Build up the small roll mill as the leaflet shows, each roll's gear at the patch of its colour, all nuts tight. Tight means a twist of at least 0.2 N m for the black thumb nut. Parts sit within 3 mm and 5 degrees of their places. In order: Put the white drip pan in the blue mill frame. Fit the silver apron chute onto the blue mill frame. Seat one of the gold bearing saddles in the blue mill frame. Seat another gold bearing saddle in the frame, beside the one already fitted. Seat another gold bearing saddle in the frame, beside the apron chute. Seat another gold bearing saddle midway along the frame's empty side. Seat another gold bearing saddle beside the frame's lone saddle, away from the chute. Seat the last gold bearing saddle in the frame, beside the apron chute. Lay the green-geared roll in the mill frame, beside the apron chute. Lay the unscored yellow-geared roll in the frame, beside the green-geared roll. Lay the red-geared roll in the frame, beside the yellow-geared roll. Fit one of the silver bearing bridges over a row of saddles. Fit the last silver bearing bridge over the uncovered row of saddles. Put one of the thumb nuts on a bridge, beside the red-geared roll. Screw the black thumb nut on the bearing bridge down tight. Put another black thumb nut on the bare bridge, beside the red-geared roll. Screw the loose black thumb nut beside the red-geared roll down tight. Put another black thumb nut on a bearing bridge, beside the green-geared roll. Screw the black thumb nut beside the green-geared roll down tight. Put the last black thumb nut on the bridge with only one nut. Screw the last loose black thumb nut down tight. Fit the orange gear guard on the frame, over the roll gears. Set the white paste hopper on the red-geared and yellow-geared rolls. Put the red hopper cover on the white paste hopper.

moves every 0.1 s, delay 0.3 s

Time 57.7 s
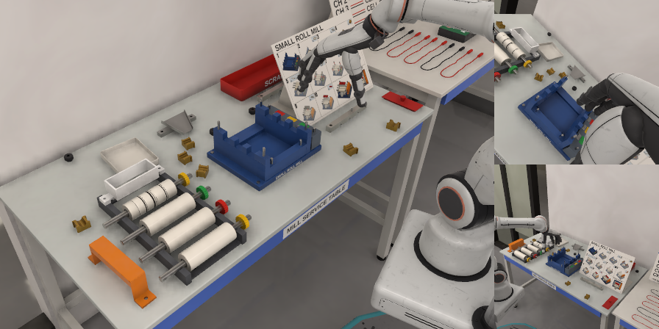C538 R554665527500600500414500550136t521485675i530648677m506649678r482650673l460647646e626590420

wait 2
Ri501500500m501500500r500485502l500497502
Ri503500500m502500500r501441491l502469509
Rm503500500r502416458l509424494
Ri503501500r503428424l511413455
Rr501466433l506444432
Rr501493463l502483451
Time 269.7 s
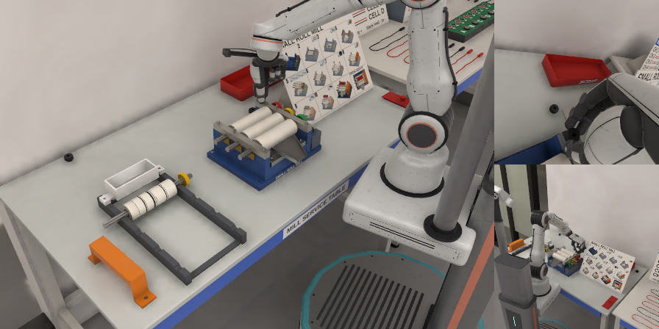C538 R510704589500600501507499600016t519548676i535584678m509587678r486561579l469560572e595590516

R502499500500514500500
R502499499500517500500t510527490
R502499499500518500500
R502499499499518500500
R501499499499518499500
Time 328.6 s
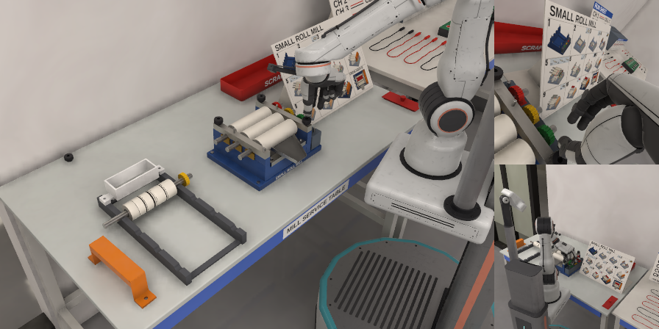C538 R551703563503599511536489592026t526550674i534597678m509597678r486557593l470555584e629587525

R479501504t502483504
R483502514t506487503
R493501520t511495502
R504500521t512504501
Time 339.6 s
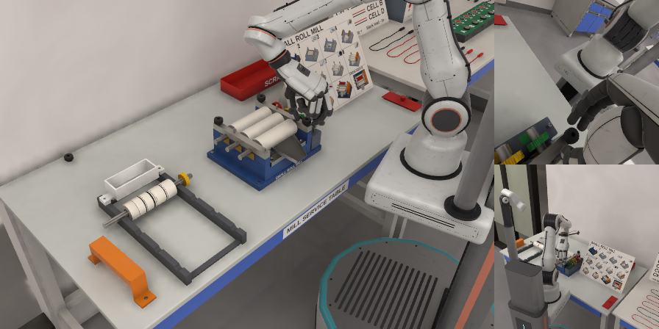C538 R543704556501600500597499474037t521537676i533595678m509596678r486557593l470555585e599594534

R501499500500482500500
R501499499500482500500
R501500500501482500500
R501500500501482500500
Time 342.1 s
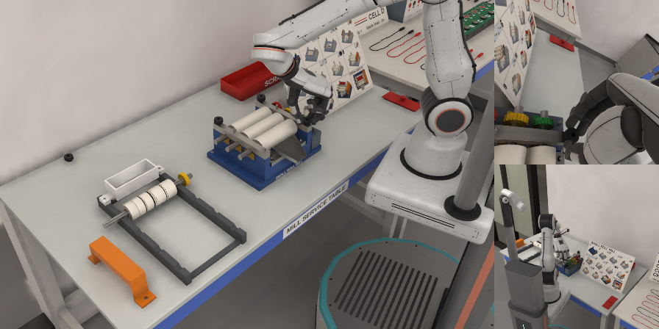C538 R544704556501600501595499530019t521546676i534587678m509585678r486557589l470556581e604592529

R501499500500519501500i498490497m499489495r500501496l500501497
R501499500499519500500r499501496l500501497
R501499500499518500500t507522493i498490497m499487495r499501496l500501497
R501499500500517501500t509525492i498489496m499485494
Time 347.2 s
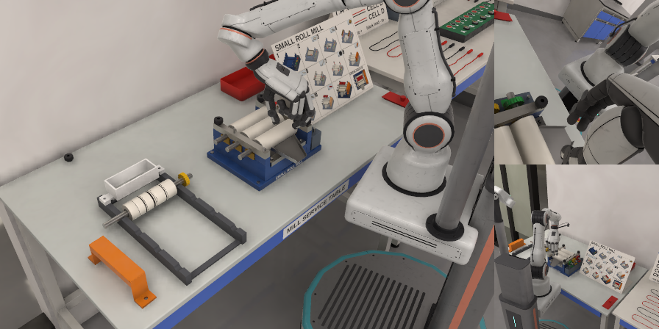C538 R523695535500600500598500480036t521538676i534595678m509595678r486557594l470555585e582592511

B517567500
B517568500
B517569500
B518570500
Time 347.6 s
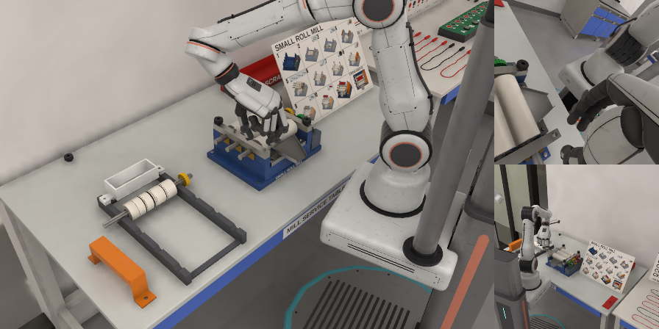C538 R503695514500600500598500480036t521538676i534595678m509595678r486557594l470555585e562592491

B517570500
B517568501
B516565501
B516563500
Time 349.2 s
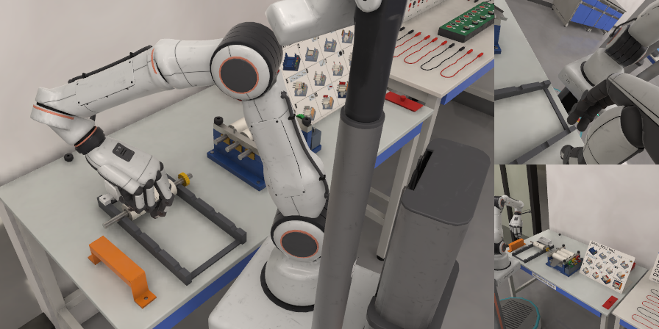C538 R440695451500600501598500481036t521538676i534595678m509595678r486557594l470555585e500592428

hold
R500500501
R495501508500497500500
R489503516501493500500
R481506524501490500500
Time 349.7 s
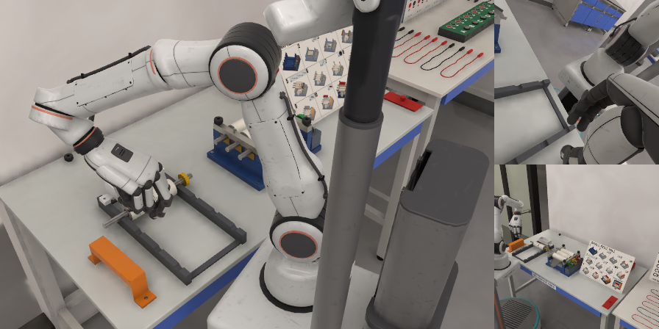C538 R440695451500600500598500480036t521538676i534595678m509595678r486557594l470555585e500592428

R475508532502487500500
R472508536502485500500
R469509539502483501500
R469509540503483501500
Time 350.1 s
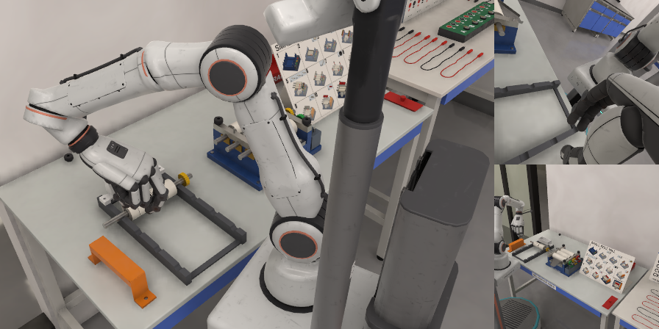C538 R434697459501600501600499492036t521538676i534595678m509595678r486557594l470555585e491596431

R469509539503484501500
R469509539503483502500
R469509540503483503500
R470508539503483503500
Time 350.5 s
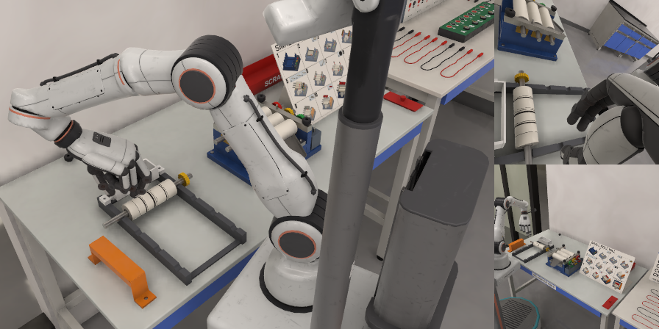C538 R420701476501600503599499517036t521538676i534595678m509595678r486557594l470555585e480603436

R470508539503483502500
R469508541503483502500
R469509540503483503500
R469509539503483503500
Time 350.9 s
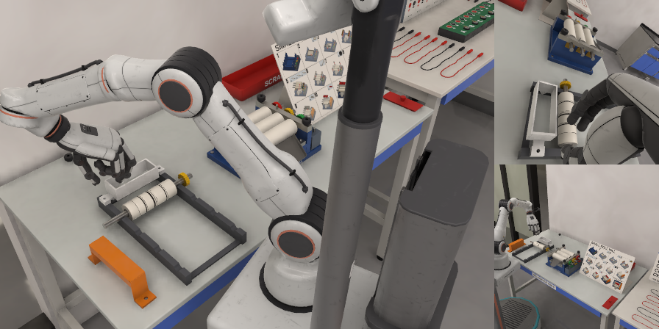C538 R406705493498600505591499541036t521538676i534595678m509595678r486557594l470555585e471611441

R469510539503483503500
R470512539502483504500
R470513540502483504500
R470513540503484504500
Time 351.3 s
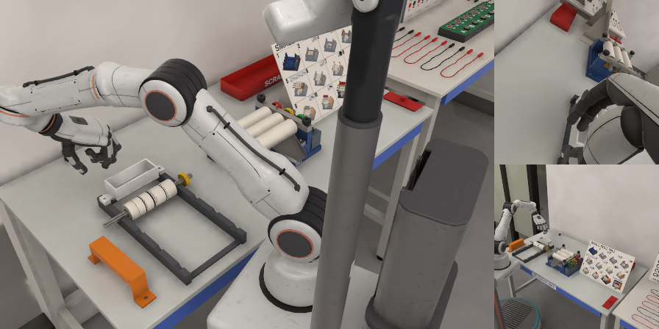C538 R392710511496600507578499562036t521538676i534595678m509595678r486557594l470555585e464620446

R469514539503483504500
R469514539502483504500
R469513539502484504500
R472512537502485504500
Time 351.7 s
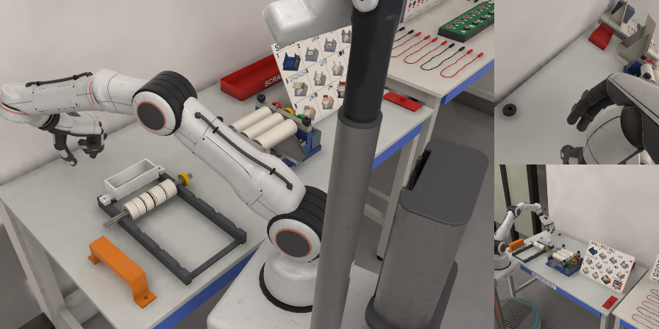C538 R379716528492599507561500579036t521538676i534595678m509595678r486557594l470555585e459630453

R475511532502486503500
R481507525502490503500
R487505516502493503500
R493501508
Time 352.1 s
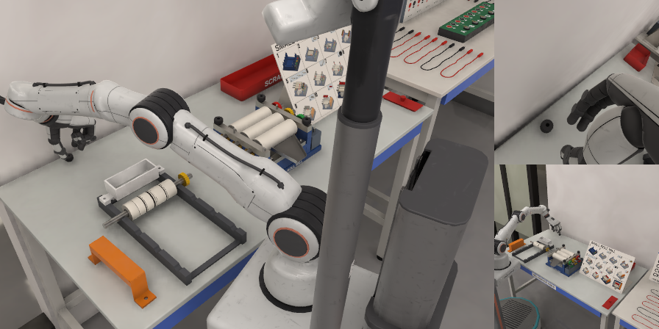C538 R366723544488599505540500591036t521538676i534595678m509595678r486557594l470555585e455645461

hold
R500498500
R501499500500500501500
hold
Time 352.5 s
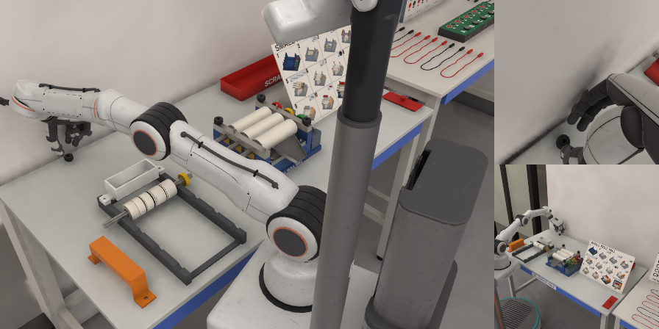C538 R361725550486599505532500595036t521538676i534595678m509595678r486557594l470555585e454651463

hold
hold
hold
R500505499500500501500
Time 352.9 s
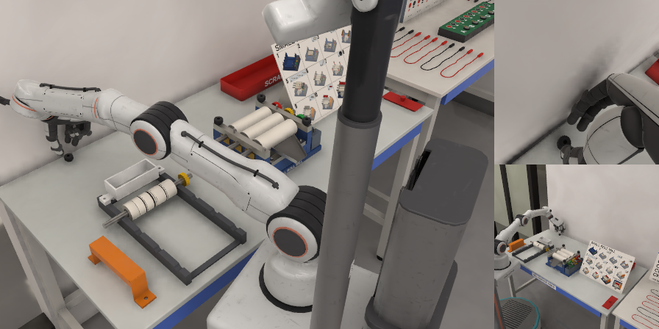C538 R361725550485599505532500595036t521538676i534595678m509595678r486557594l470555585e454650463

R500511499500500502500
R501517499
R501517500500501501500t500502500i500498500m500497500
R501515499t500503500i500499500m500499500r500501499
R501510499t501511498i499495499m500495499r500501497l500501497
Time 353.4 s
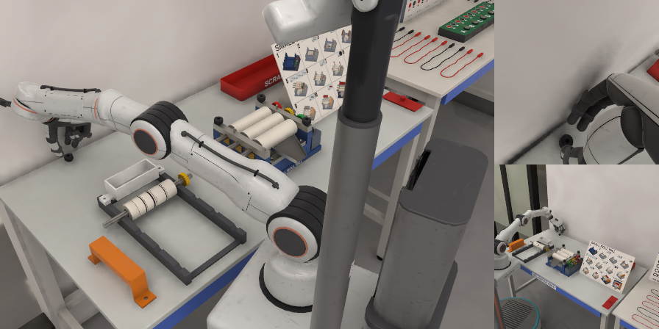C538 R361728550484599505532500595036t521538676i534595678m509595678r486557594l470555585e454650463

R501504499t500501500i500499500m500499500r500501500l501500500
R501501500t501507498i499495499m500495499r500500498l501500499
Rt499496501i500501501m500501501r500500502l500499502
Rr500500501l500500501
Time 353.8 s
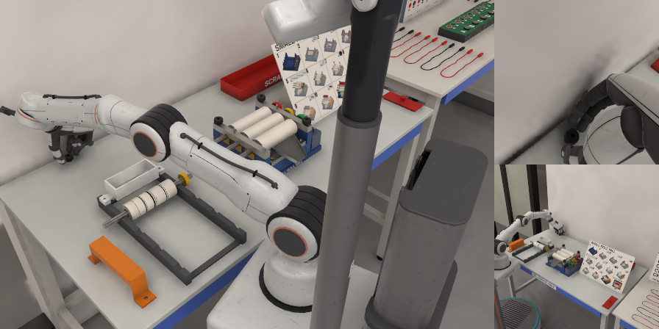C538 R360734550483598505533501594026t522544676i533592677m509592677r486557592l469556583e454652463

Rt499495502
Rt500501501i500497500m500497500
Rt500505500i500494500m500495500
Rt500507500m500495500
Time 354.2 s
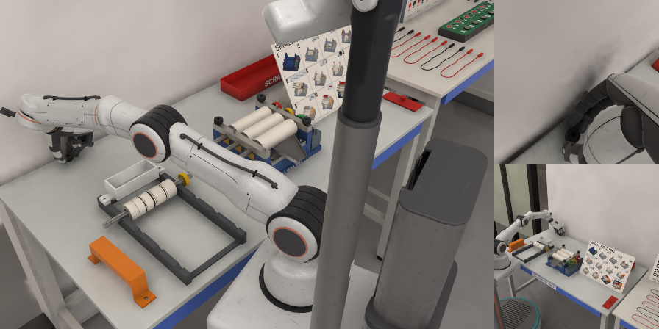C538 R360734550483598505533501594029t521541676i533592678m509592678r486557594l470556585e454653463

Rt500506500i500494500m500495500
Rt500502499i500499499m500499499
Rt501511496i499495498m500495497r500500498l500500498
Rt502520493i499491496m499491495r500500496l501500496
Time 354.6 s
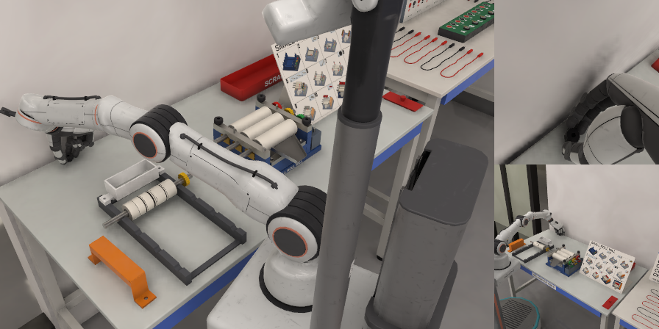C538 R360734550483598505533501594021t521545677i533587679m509588679r486557594l470556585e454652463

Rt503525491i498488496m499488495r500500496l501501496
R502496499t502524492i498488496r500500496l501501496
R504488499r500500496l501501496
R509480499501499501500t502522493r500500496
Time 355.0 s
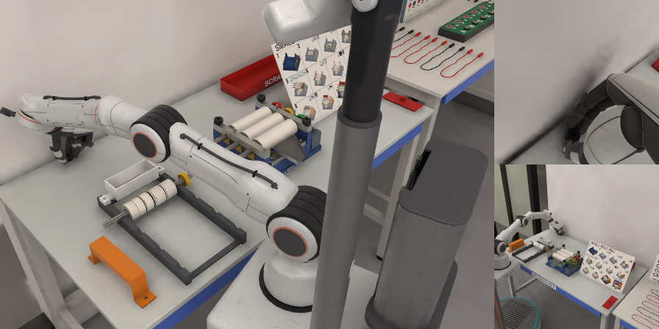C538 R360735550483598505533501594018t522547676i534586678m509587677r486557591l470556581e454653463

R521478497t502520494i498489497m500489496r500501496l500501497
R532481494t502518494i498490497m500490496r500501496l500501497
R541483492t502521494i498489497m500489496r500501496l500501497
R546484492t502523492r500501496l500501497
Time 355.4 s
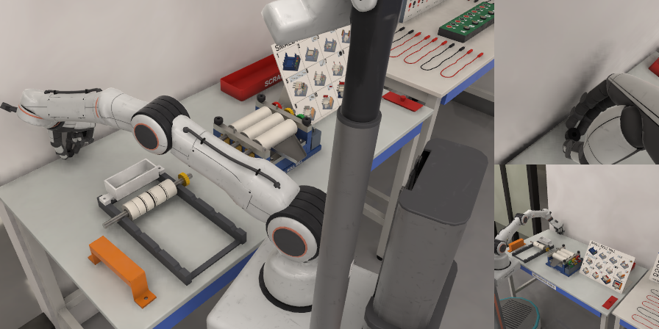C538 R365728550482598506532500595018t521547676i534586678m509587677r486557586l470557577e458641462

R550484492499499499500m499488495l500501497
R553484491i498488496r499502498l500501498
R554484490
R552484490500500498500
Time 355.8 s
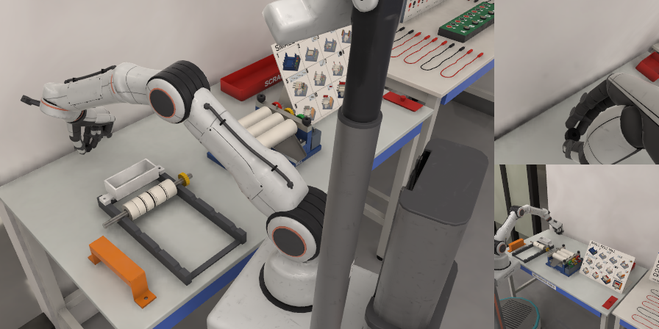C538 R383721546481598506531500595018t521548676i534586678m509587678r486558581l469559573e471619458

R553484490t503522493r500502499
R553484491499499498500
R553485491
R553485491
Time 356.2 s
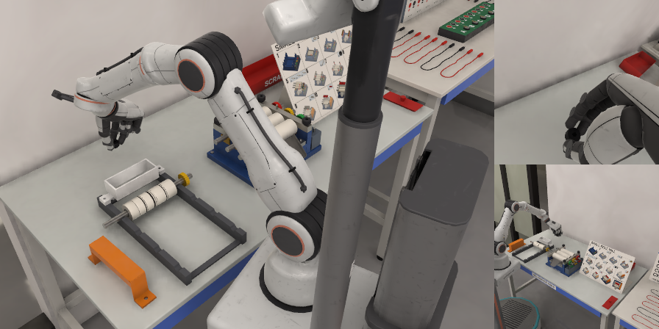C538 R406714542482598507531499595017t521548676i534586678m508587678r486560580l469559572e487604451

R554486490
R554487490
R554488491499499499500
R553489491
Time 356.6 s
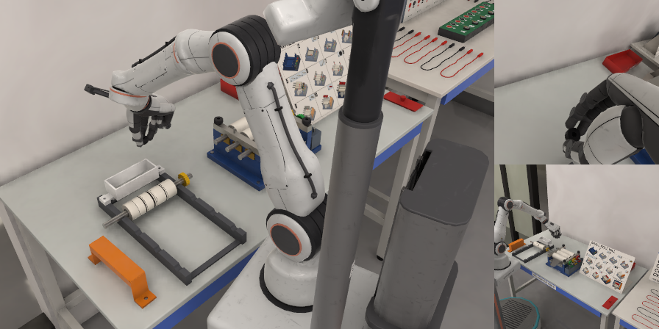C538 R430708538482598506530500596017t521548676i534586678m508587678r486561580l469559572e503594442

R553489491
R554488490500500498500
R554487490500499498500
R554488490
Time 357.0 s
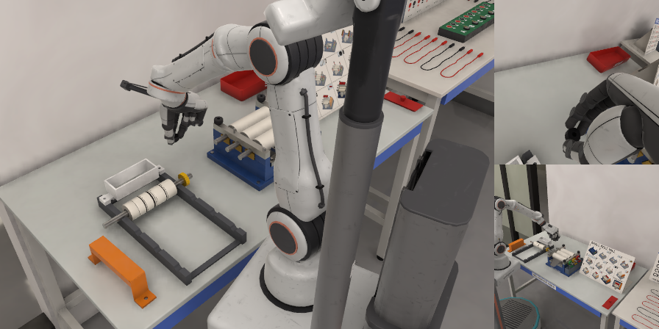C538 R453703534482598505528500596017t521548676i534586678m508587678r486561580l469559572e519588431

R554490491
R554491491500500499500
R554493491500499499500
R554496491
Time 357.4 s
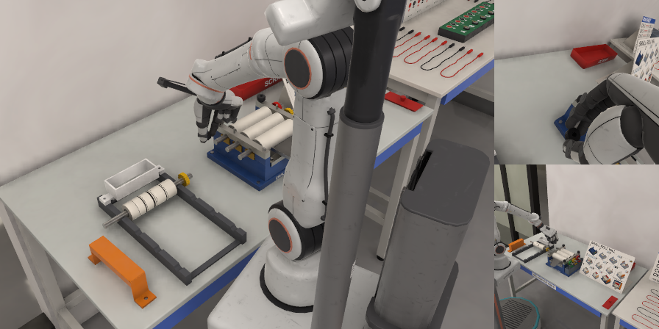C538 R476698530483598505527500596017t521548676i534586678m508587678r486561580l469559572e531588415

R551499491
R547500492
R536504494
R523509496499500499500
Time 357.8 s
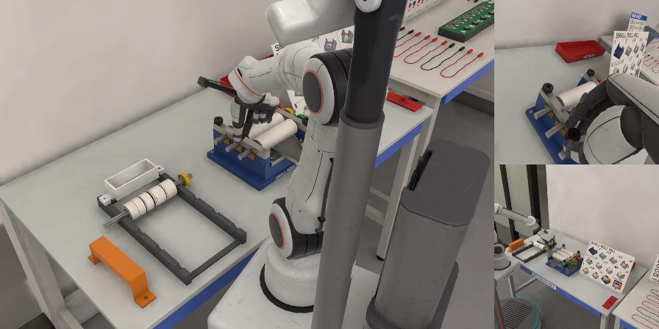C538 R499697526482598505526499597017t521548676i534586678m508587678r486561580l469559572e534590400

R512508499
hold
Rt502521493
Rt501514496i498491497m500492496r499500499
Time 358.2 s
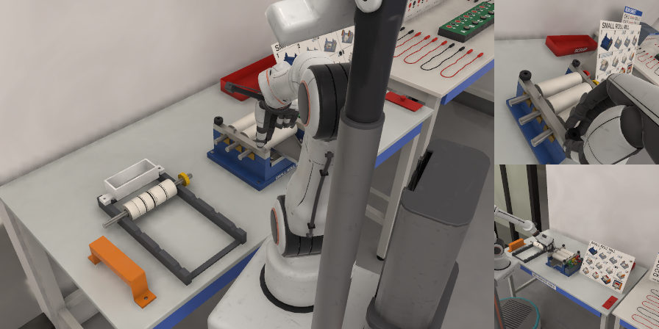C538 R511700524482598505526500597017t521548676i534586678m508587678r486561580l469559572e531591396

R500500500500500499500
hold
R500500500500500499500m500492497
R499501500501500498500
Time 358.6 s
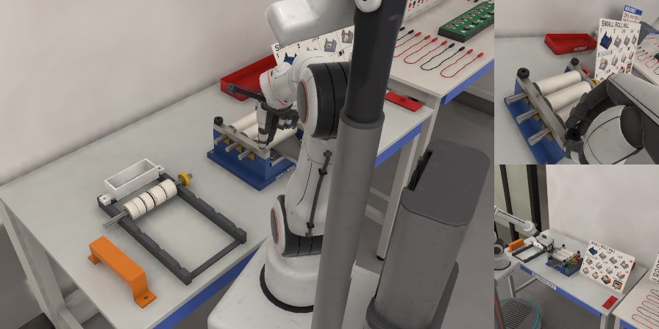C538 R511700524483598505526500597018t521547676i534586678m508586677r485561579l469559572e531591396

R498502500501500496500
R498503499501500496500
R499503500501500496500t502516495
R499504500501500496500
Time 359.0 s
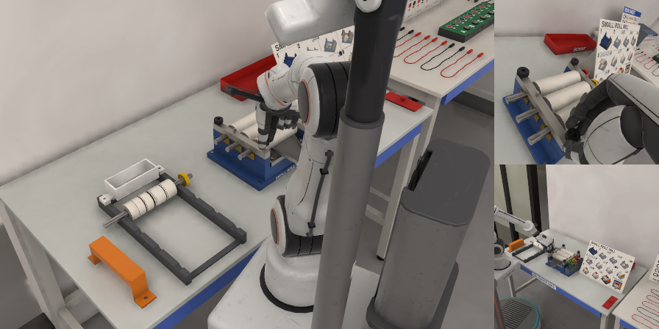C538 R511700524487599505526498597018t521547676i533585678m508587677r485561579l469559572e532591396

R499505500500500497500
R499506500500500498500
R499506500500502499500
R500505499500509500500
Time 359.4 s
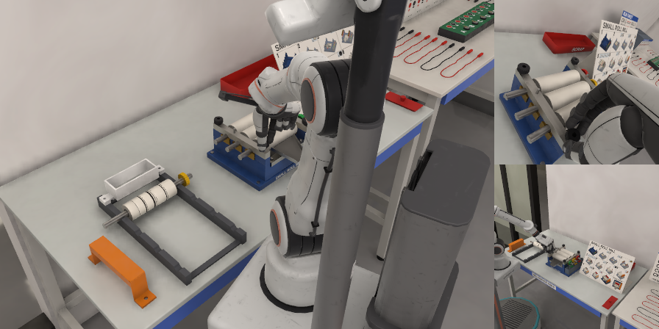C538 R511702524492599506526496597018t521547676i533585678m508587677r485561579l469559572e533590398

R500502499500515500500t502516495i498490497m500490496
R499502499500518500500t502519494i498489496
R499502499500519500500t503521493i498487496m500488495
R500501500500519500500t503522493
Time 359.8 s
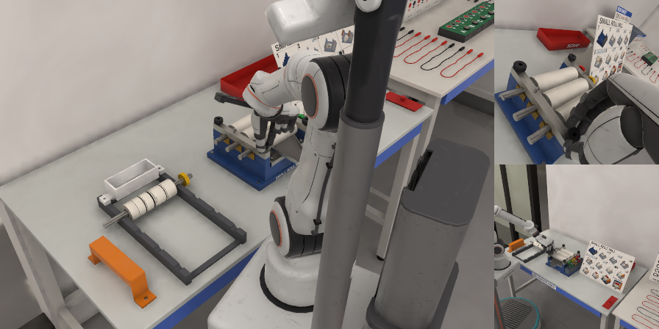C538 R511703524493599508537495593018t521547676i534586678m509587678r485561579l469559572e534590401

R500501500499518500500
R499501500499516500500
R499501499499513500500t502514496i498492497m500492497
Rt501503499i499498499m500498499
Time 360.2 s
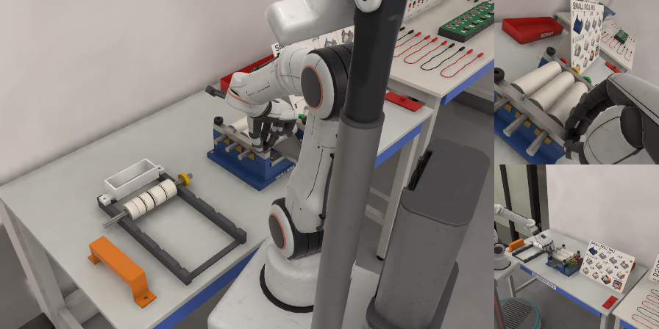C538 R510703524495599510562495579017t521547676i534585678m509587678r485561579l469559572e533588408

Rt500499500i500501500m500501500
Rt500498500i500501500m500501500
Rt500498500i500501500m500501500
R500501500t500498500i500502500m500502500
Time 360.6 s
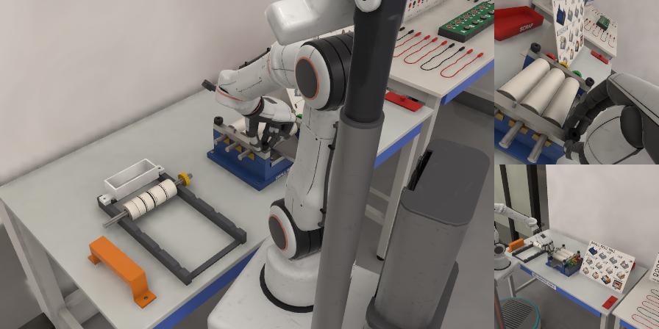C538 R510703524496599510570496571020t520546676i534587678m509588678r485561579l469559572e532588411

Rt501493500i500508499m500506499r500499502l500499502
Rt501492501i499511500m500509500r501495505l501496504
Ri499508500m500507500r500497508l501497507
Rt500496500m500503500r500499505l501499505
Rr500500504l501500503
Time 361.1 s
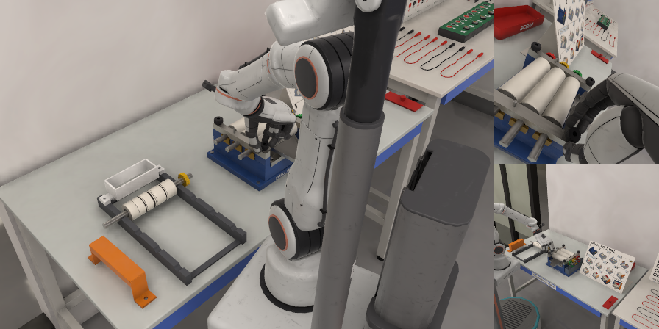C538 R510704524496599509570496571030t520542676i534592677m509593678r485560580l469559573e532588411

Ri500499500r500500503l500501504
Rl500501504
Rr500500503l500501504
Rr500500503l501500502
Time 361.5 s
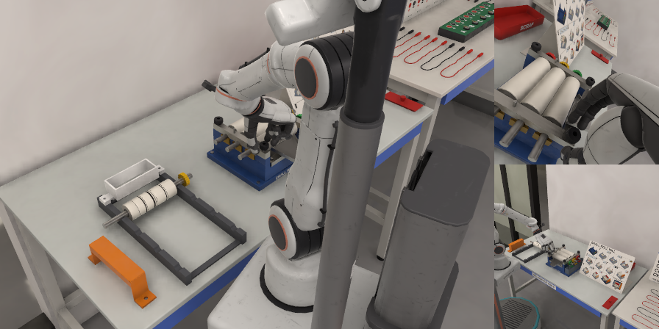C538 R510704524496599509570496571040t521536676i533598678m509598678r486557588l469556579e532588411

Rr500500503l501499501
Rr500500503l501499501
hold
R499500500
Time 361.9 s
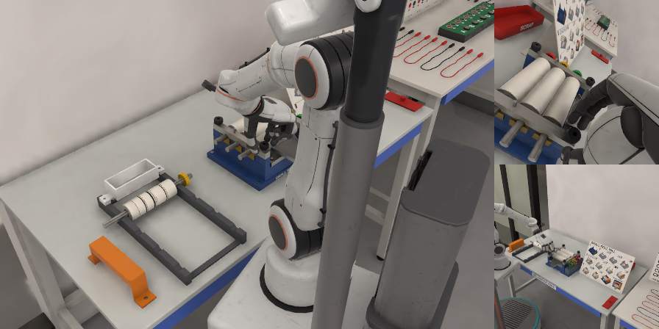C538 R510704524496599509570496571040t521536676i533597678m509598678r486557592l469557584e532588411

hold
hold
R501499501497501496500
R502499502494501492500
hold
